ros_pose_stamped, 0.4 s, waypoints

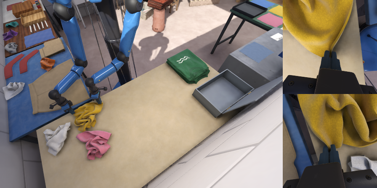R 493 -383 837, 19 10 -98, 86 47 21, 6. L 420 -162 836, 21 0 -98, -98 -2 -21, 5. Base. Camera 964 215 1792, -52 -1 -85, 8 100 -6
right_pose: {position: {x: 0.4931, y: -0.3829, z: 0.8368}, orientation: {x: 0.508, y: 0.855, z: 0.092, w: 0.055}}
right_gripper: {position: 0.0058}
left_pose: {position: {x: 0.4197, y: -0.1623, z: 0.8361}, orientation: {x: -0.711, y: 0.695, z: -0.076, w: 0.077}}
left_gripper: {position: 0.0048}
base: {forward: 0.0000, left: 0.0000, turn_left: 0.000}

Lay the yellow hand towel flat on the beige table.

right_pose: {position: {x: 0.4902, y: -0.3705, z: 0.8721}, orientation: {x: 0.593, y: 0.798, z: 0.086, w: 0.065}}
right_gripper: {position: 0.0071}
left_pose: {position: {x: 0.4240, y: -0.1437, z: 0.8716}, orientation: {x: -0.789, y: 0.605, z: -0.064, w: 0.083}}
left_gripper: {position: 0.0003}
base: {forward: -0.0001, left: -0.0001, turn_left: -0.001}
